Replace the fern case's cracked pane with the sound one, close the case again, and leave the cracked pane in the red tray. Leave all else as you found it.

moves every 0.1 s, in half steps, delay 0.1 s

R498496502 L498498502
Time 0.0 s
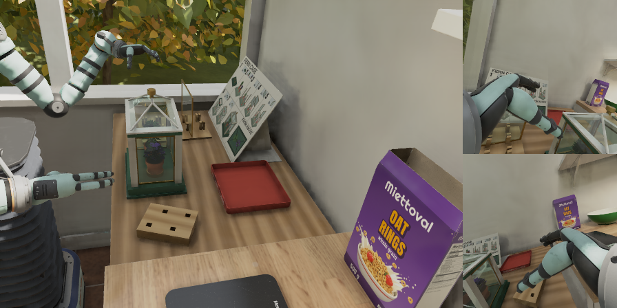C532 R437610396530539587595478477081t513490603i518589604m503590605e336632362 L433602553545533417412529464081t513510603i518411604m503411605e354646545

B499496501
B495486504
B491473508
L495492486 B487461511
B484452513
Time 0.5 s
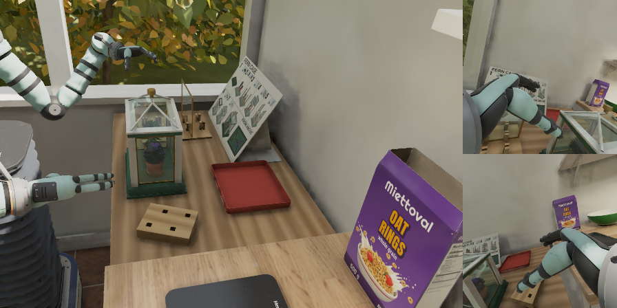C532 R438610391529540587595478479081t513490603i518589604m503590605e337632355 L431603548546532417412529462081t513510603i518411604m503411605e353646539

B482446515
B482445516
B483447515
R498496506 B485453513
B488463510
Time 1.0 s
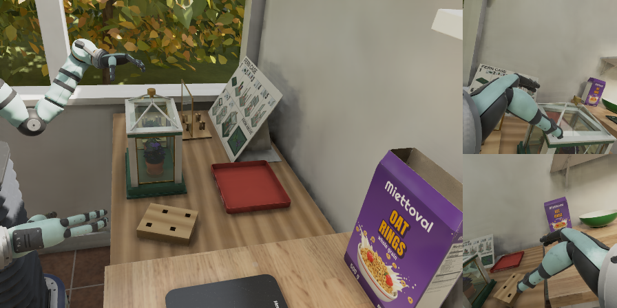C532 R442610365524539589596478484081t513490603i518589604m503590605e343632326 L426602521551533420414530458081t513510603i518411604m503411605e349646510

B491475507
B496488503
hold
hold
hold
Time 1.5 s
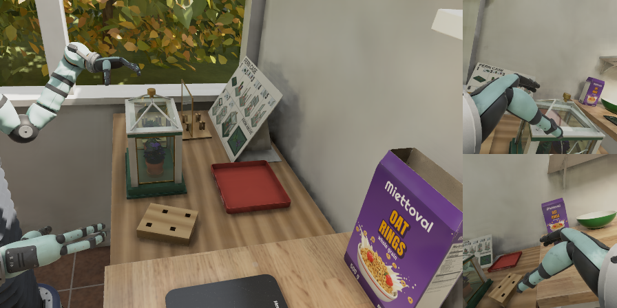C532 R443610358522539589597478486081t513490603i518589604m503590605e346631314 L425602515552533421415529456081t513510603i518411604m503411605e348646499

hold
hold
hold
hold
hold
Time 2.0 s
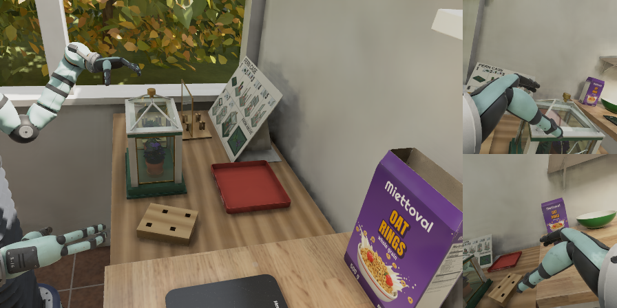C532 R444610357522539589597478486081t513490603i518589604m503590605e346632315 L425602514552533421415529456081t513510603i518411604m503411605e348646499

E505501
E526503
E557506
E588509
E607510
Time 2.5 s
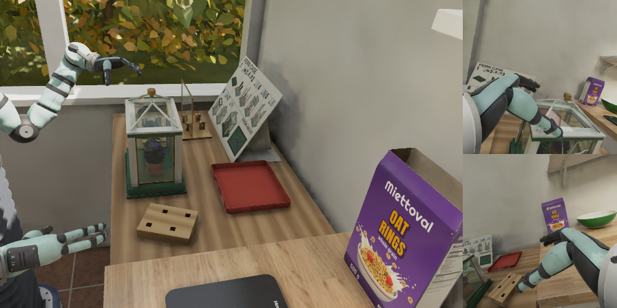C532 R444610358522539589597478486081t513490603i518589604m503590605e346632315 L425602514552533421415529456081t513510603i518411604m503411605e348646499

E606510
E587509
E555506
hold
hold
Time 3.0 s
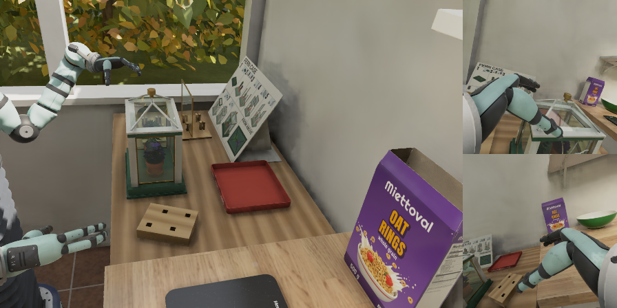C532 R444610358522539589597478486081t513490603i518589604m503590605e346632315 L425602515552533421415529456081t513510603i518411604m503411605e348646499

hold
hold
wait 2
R501496521500500497500t500502501i500498501m500497500 L507496491500496487500t500498501i500502501m500503500e500504477
R504494546499500494500t500508501i500492501m500492500 L519494479498492473500t500492501i500508501m500508500e498510453
R508494572499500492500t500511501i500489501m500488500 L529492469495490461500t500489501i500511501m500512500e495510438
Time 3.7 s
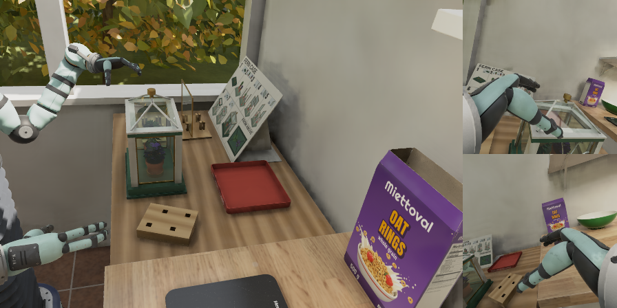C532 R444610360522539589596477486081t513490603i518589604m503589605e347632315 L426602514554531422417533455081t513510603i518411604m503411605e348646497

R510492591499502492500t500512500i500488500m500488500 L531490466494488452500t500488500i500512500m500512500e490508431
R510484601496502495500t500512500i500489500m500488500e553522526 L521488473493488457500t500488500i500511500m500512500e490506441
R508480597494500495500t500502500i500499500m500499500e564520529 L506492489494492478500t500488500i500511500m500512500
R505486559t500510500i500494500m500496500 L498496499t500487500i500512500m500512500
R500492520t500503500i500498500 Lt500495500i500502500m500501500
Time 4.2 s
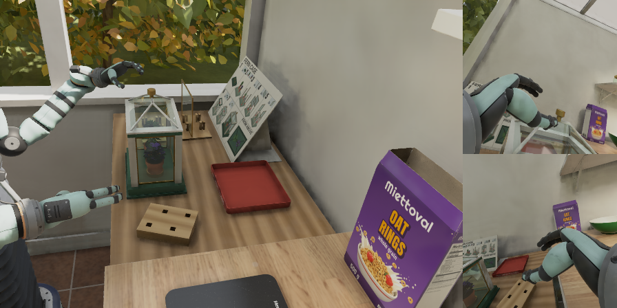C532 R448608384525540588595471486056t513505604i518573606m503574605e359638321 L433599507568507427436555446053t513493604i518428606m503428605e346648483

Rt500505500i500496500m500495500 L496496499500500497500t501486498i500508499m500503499
Ri500499500m500499500 Lt500498500i500503500m500504500
Rt501513498i500492499m500496499 Lt500496500i500505500m500504500
Rt500501500i500498500m500498500 Lt501486497i500511498m500508499
Rt500506500i500496500m500496500 Lt499500500i500501500m500501500
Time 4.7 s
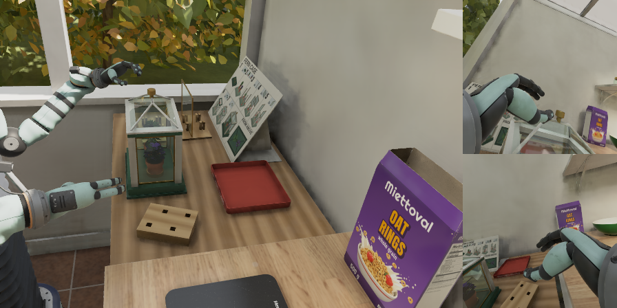C532 R448607386525540588595471486046t513511604i518569605m503571605e360638322 L433599507568505427437556446033t513483604i518437605m503436605e346648482

R498496503t499494500i500502500m500499500 L495496504t499503500i500498500
R495494504t500496500
Ri500502500 L496496502t500505501
hold
hold
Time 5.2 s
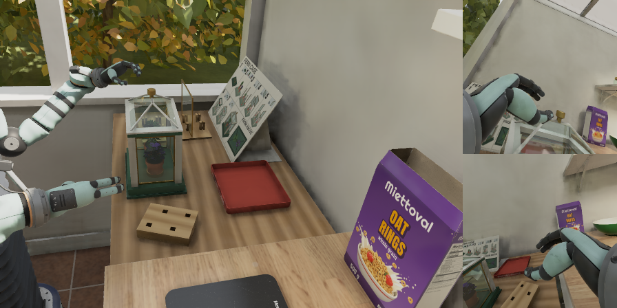C532 R448607386525541588595471486045t513511604i518568605m504568605e360638322 L433599507568505427437556446033t512483604i518438605m503437605e346648482

hold
L496492502501498498500
L495478504504494488500e495502509
L491462505507490478500e490506520
L487450510509486469500e486508525
L483438512508480461500e482510529
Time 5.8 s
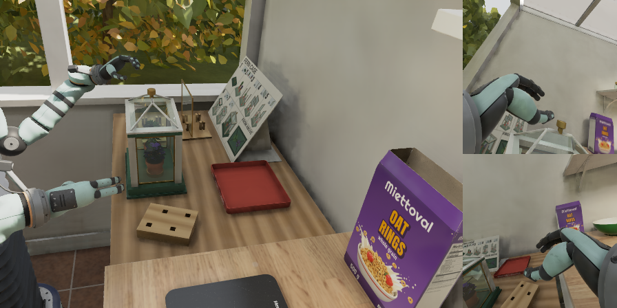C532 R448607386525541588595471486045t513510604i518568605m504568605e360638322 L432593508572500431447565445034t513484605i518438605m503437605e345649484

L477434513505476458500e476512534
L474440518498472460500e472512539
L474450523489470466500e469510540
L481470528480470477500e467508540
L490494533473470489500e465508539
